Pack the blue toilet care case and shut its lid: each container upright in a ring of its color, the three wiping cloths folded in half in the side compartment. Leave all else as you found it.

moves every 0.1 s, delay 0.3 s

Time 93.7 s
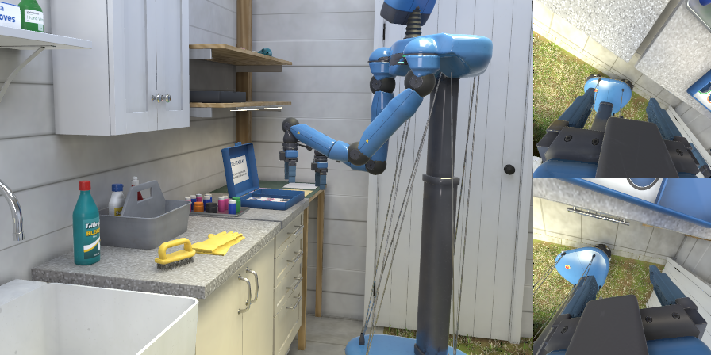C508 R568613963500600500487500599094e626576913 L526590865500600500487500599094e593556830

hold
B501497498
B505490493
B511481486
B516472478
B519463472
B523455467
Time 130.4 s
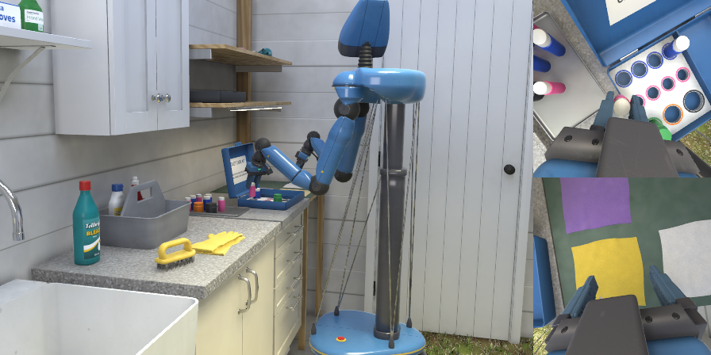C508 R543610999458590511527500596094e603600999 L485610946475590536583501556029e562600900

L518500537500489500500
L518500537500489500500
L519500537501489500500
L517500534501490500500
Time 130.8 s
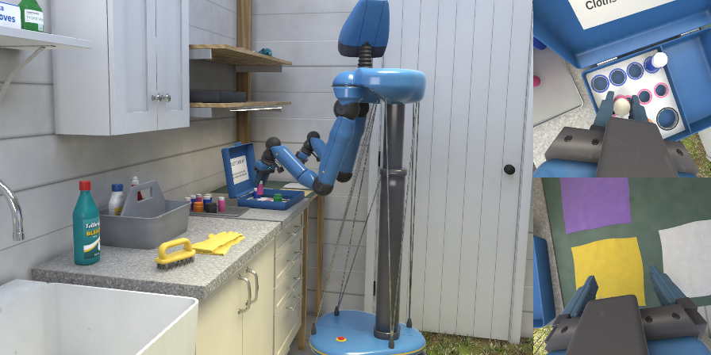C508 R542610999458590511527500596094e603600999 L493610963470590531572500569029e566600905

L515500530500491500500
L512499523500493500500
L509500516500495500500
L504508508
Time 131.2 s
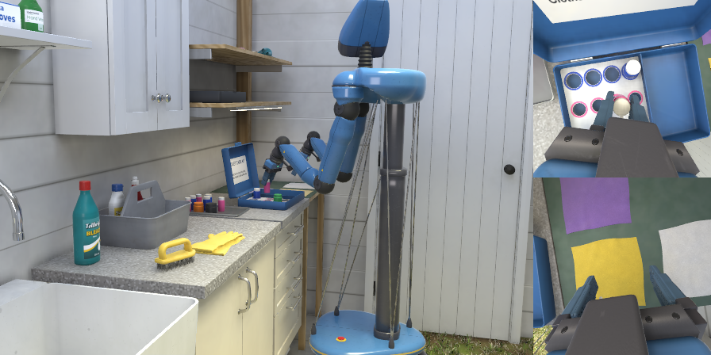C508 R543610999458590511527500596094e603600999 L502610978465590526560500580029e567598912

L501514502
L500515499
L500512499
L501508499
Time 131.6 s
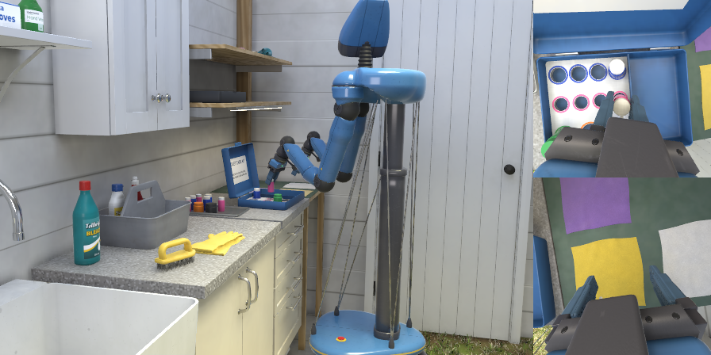C508 R543610999458590511527500596094e603600999 L505613984463590523554501584029e568598914

L501504500
hold
L500500500
hold
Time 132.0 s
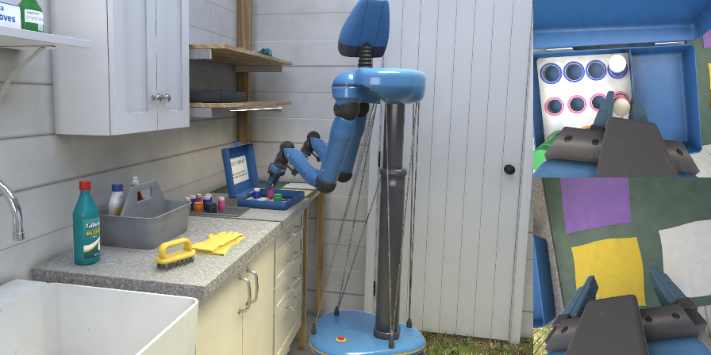C508 R542610999458590511527500596094e603600999 L505617984463590523554500584029e569599912

hold
L500500500
L500502500
L501503500
L501504500
L500505500
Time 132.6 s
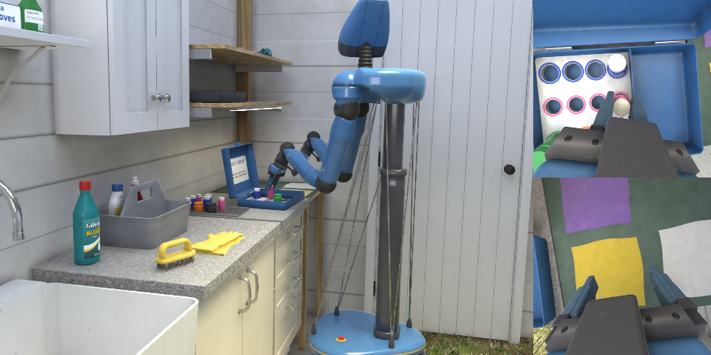C508 R543610999458590511527500596094e603600999 L505618984463590523555500584029e570599912

L500505500
L500505500
L500505500
L500505499
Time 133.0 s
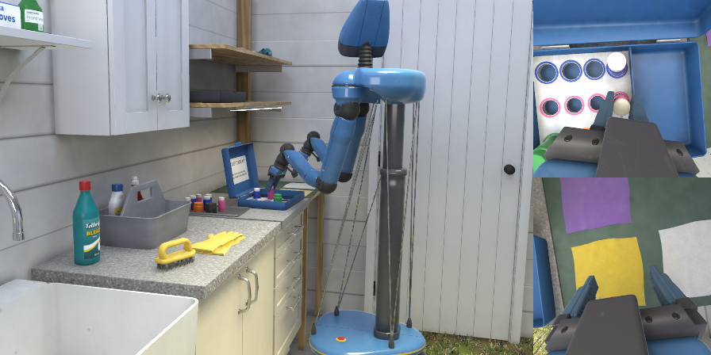C508 R543610999458590511527500596094e603600999 L505620984463590523555500584029e570599911

L500505499
L500505500
L501505500
L501505500
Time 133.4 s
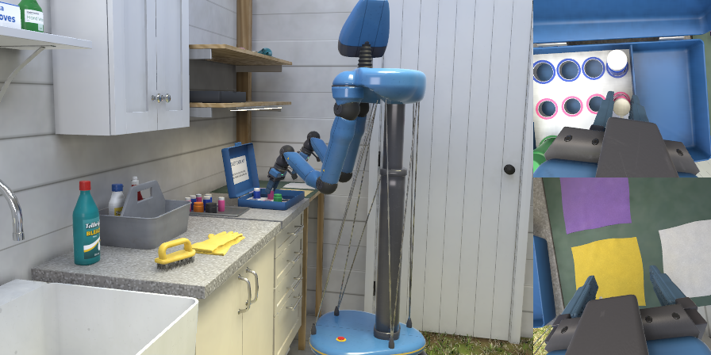C508 R543610999458590511527500596094e603600999 L505623984463590523555500584029e571600911

L500500500
hold
hold
hold
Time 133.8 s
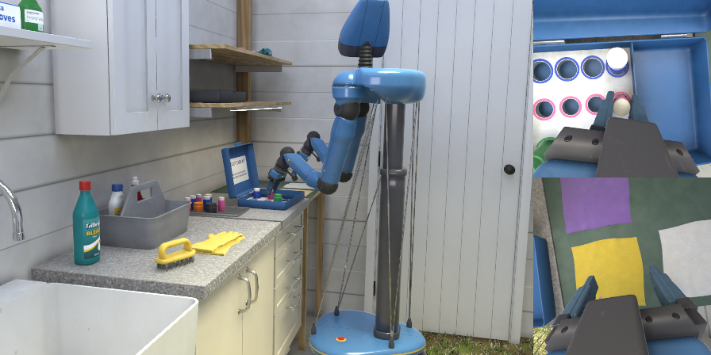C508 R543610999458590511527500596094e603600999 L505624984463590523555500584029e571600910

hold
hold
L500500500500500500510
L500500500500500500506
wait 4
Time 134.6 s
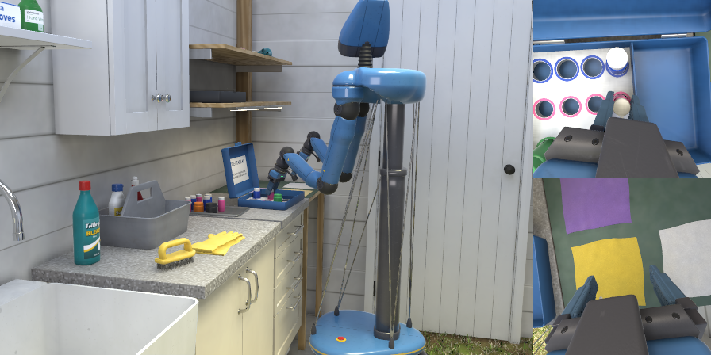C508 R543610999458590511527500596094e603600999 L505624984463590523555500584029e571600910

L500499500
L500495500
L500490500
L500484500
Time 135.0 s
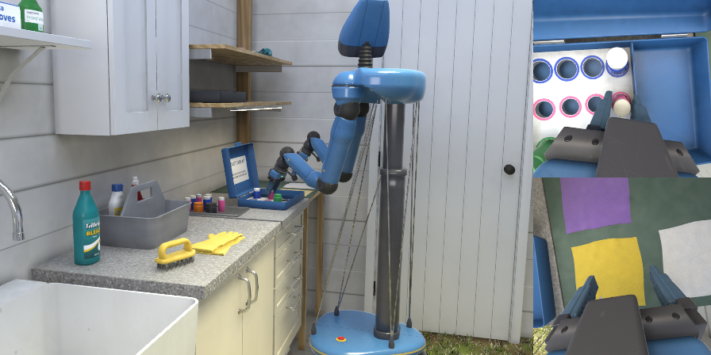C508 R542610999458590511527500596094e603600999 L505624984463590523555500584035e571600910

L500479500
L499479497
L496481494
L496488495
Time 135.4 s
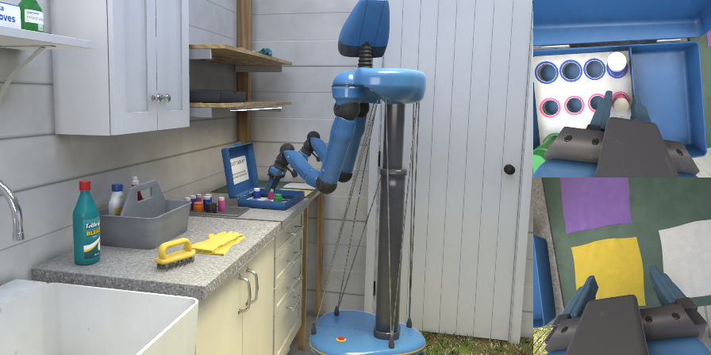C508 R543610999458590511527500596094e603600999 L505616984463590524555500584035e569599912

hold
hold
L495500492500499500504
L490499482500498500500
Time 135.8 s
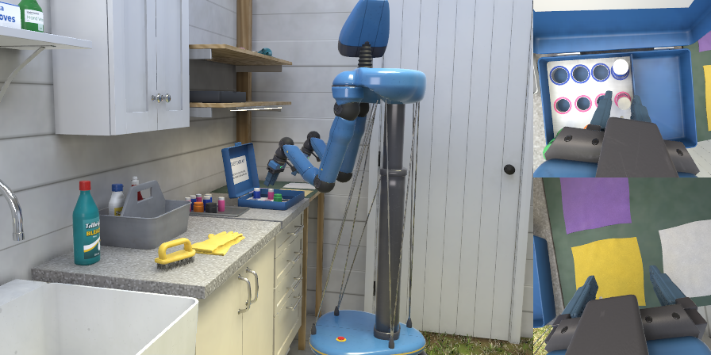C508 R542610999458590511527500596094e603600999 L504612982463590524555500584035e568598913

L486499475500497500500
L482499470500496500500
L480499467500496500500
L480498466500496500500
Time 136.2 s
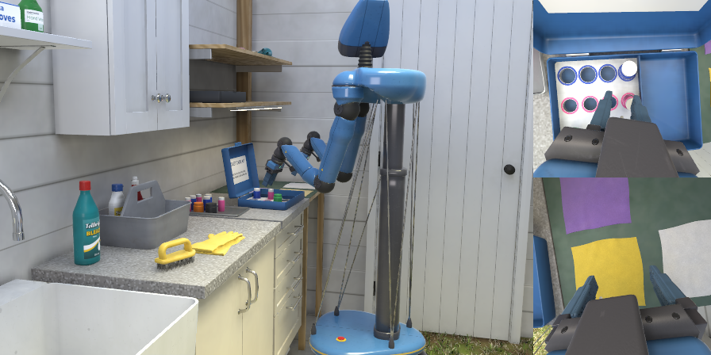C508 R543610999458590511527500596094e603600999 L498612974463590522552500586039e567599911

L480498465500495500500
L479499465500495501500
L479499465500496501500
L479498465500496500500
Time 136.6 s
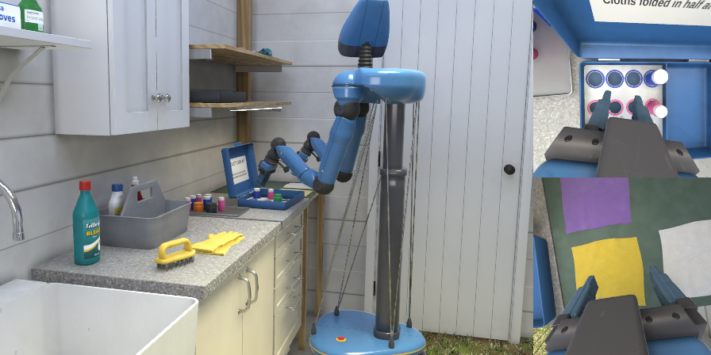C508 R542610999458590511527500596094e603600999 L490611961462590520546500589039e566600906

L480498466500495500500
L479499466500495500500
L477499468499496500500
L474499471499496500500
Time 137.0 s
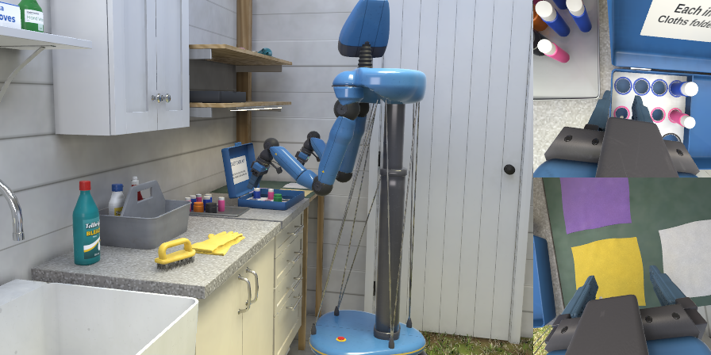C508 R543610999458590511527500596094e603600999 L481611945460590518540499591039e563600901

L471500474500497500500
L468500477500498500500
L466500480500498501500
L466500481500498501500
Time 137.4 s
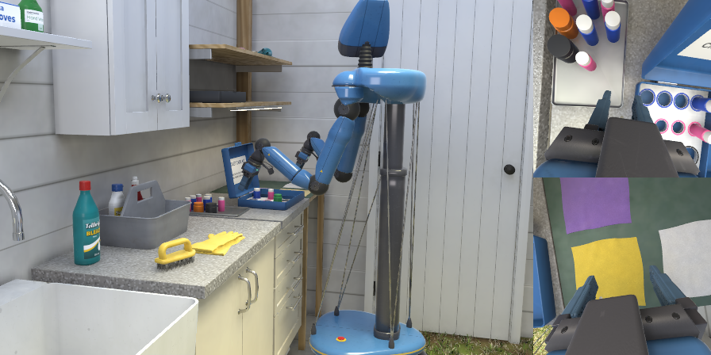C508 R543610999458590511527500596094e603600999 L469611933460590516535499594039e557598899

L469500483500498500500
L472500485
L478500488499499501500
L485501491499499501500
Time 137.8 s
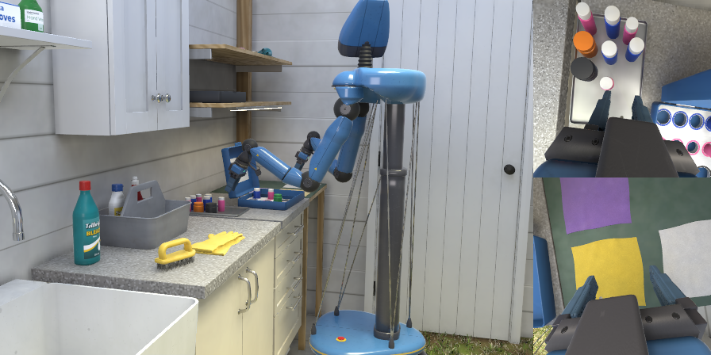C508 R542610999458590511527500596094e603600999 L454611924459590515533499594039e547594898

L492510495500499500500
L498519499
L501521500
L501519500
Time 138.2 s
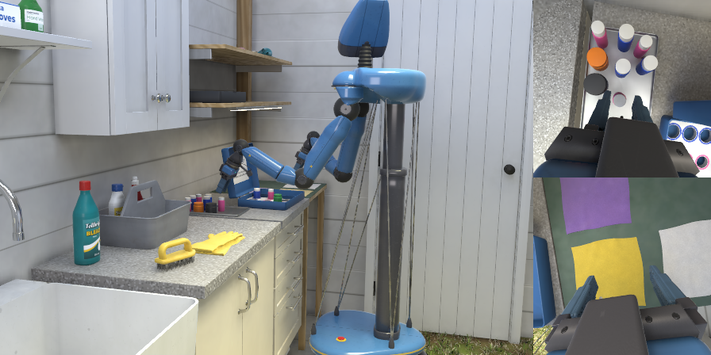C508 R542610999458590511527500596094e603600999 L446613921459590514532500595039e542591897

L500515500
L500511500
L500507500
L500504500
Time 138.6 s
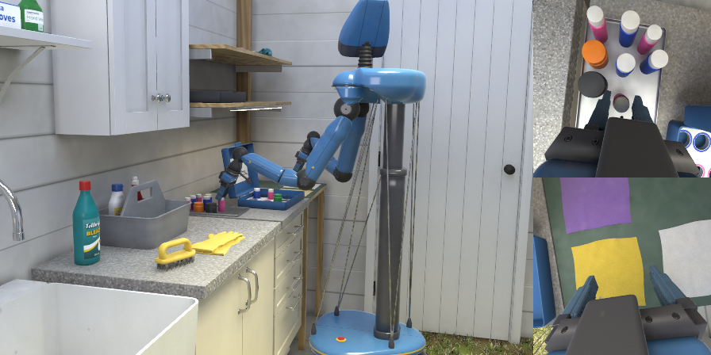C508 R543610999458590511527500596094e603600999 L446622921459590514532500595039e545593897

L501502500
hold
hold
L500499500500500500485
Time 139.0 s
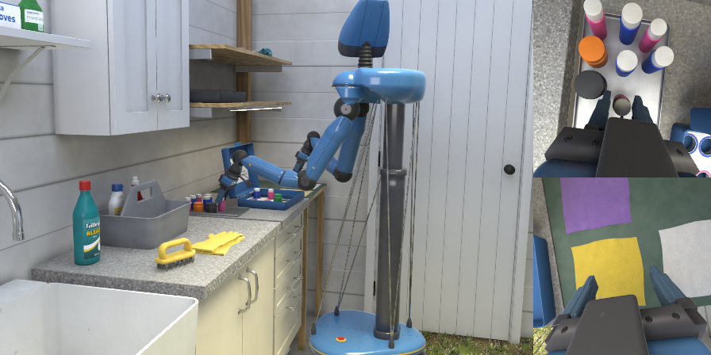C508 R542610999458590511527500596094e603600999 L446624921459590514532500595039e546593897

hold
hold
L500500500
hold
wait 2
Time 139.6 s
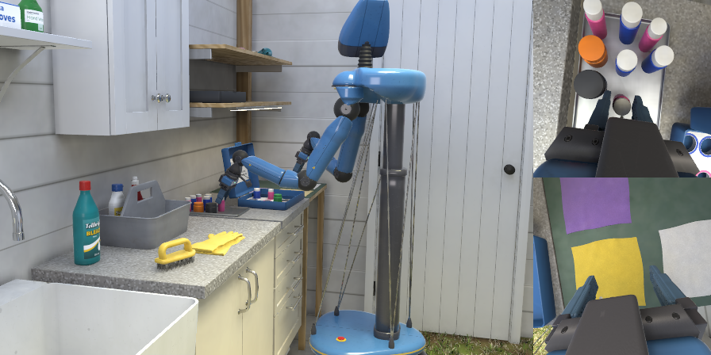C508 R542610999458590511527500596094e603600999 L446624921459590514532500595031e546593897

L500500500500500500494
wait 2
L502491500
L505483501
L512480503
L522481505
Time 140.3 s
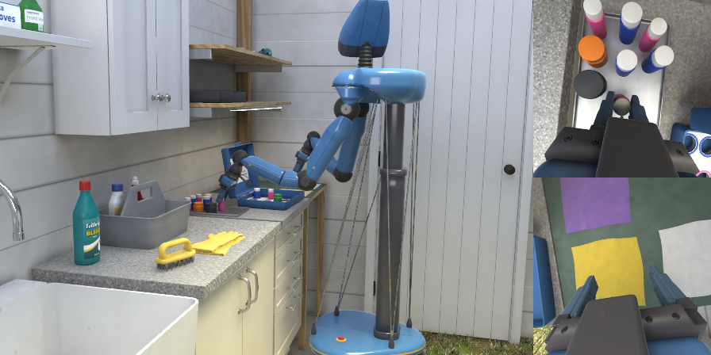C508 R542610999458590511527500596094e603600999 L447622921459590514532500595029e546593897

L530483507
L535485509
L536489513
L534493518
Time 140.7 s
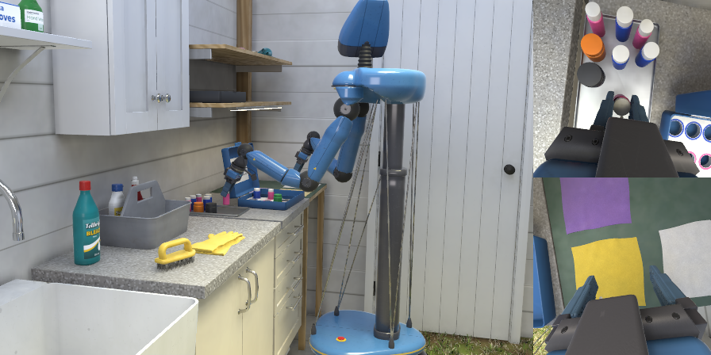C508 R542610999458590511527500596094e603600999 L457613923458590514531500595029e550596897

L532496522
L531498525
L531498526
L531498527
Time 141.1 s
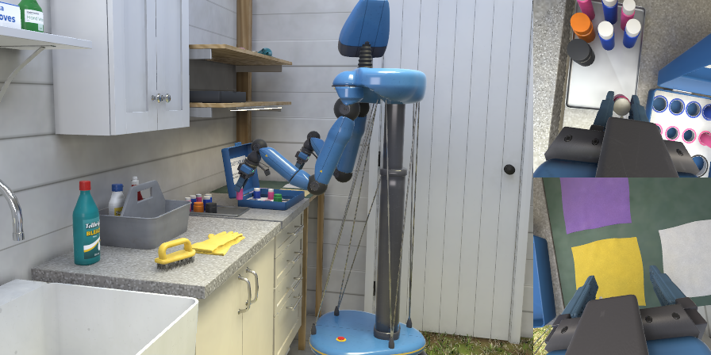C508 R543610999458590511527500596094e603600999 L471610930458590514531500595029e560599898

L528499528
L524499531
L521500534
L518500536
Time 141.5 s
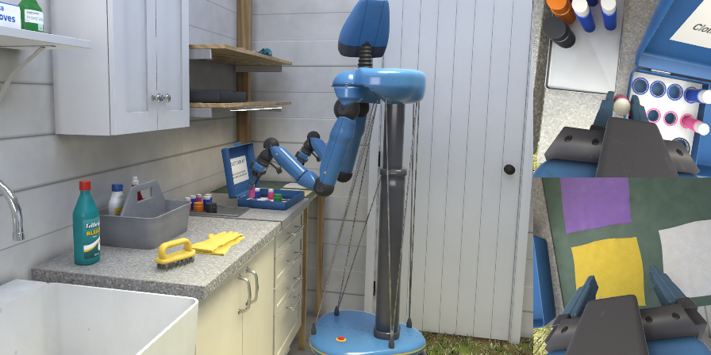C508 R543610999458590511527500596094e603600999 L484610941458590514531500595029e567601900

L517500536
L517500536
L516500533
L514500529
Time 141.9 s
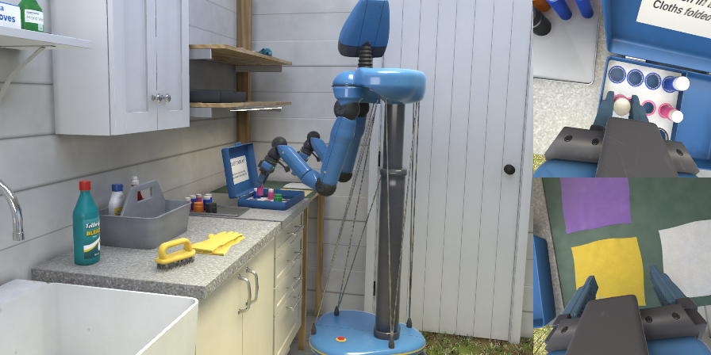C508 R542610999458590511527500596094e603600999 L493610957458590513531500595029e568600905

L511499523
L507501516
L504508508
L501514502
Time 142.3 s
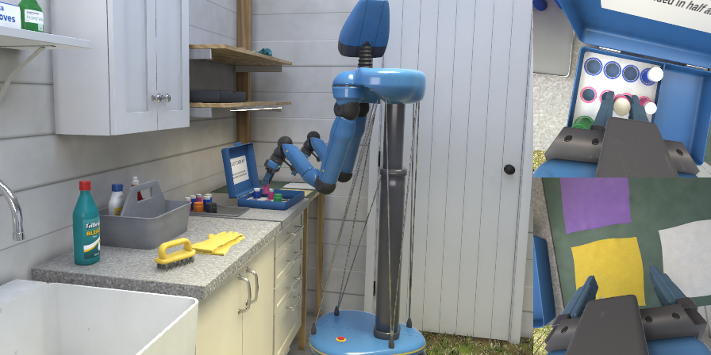C508 R543610999458590511527500596094e603600999 L500610970458590514531500595029e568599910

L500515500
L500512499
L500507500
L500504500
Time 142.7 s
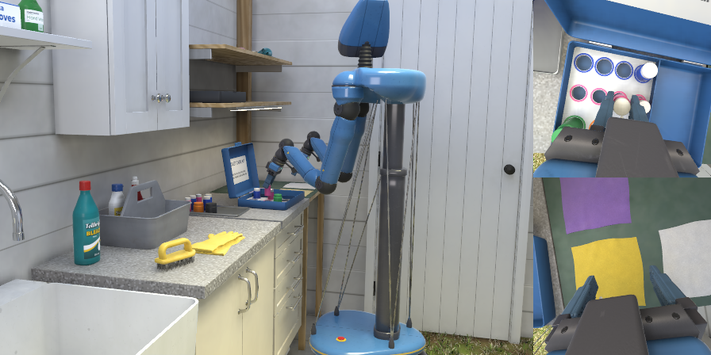C508 R542610999458590511527500596094e603600999 L501615972459590514531500595029e570600909

hold
hold
hold
L501500500
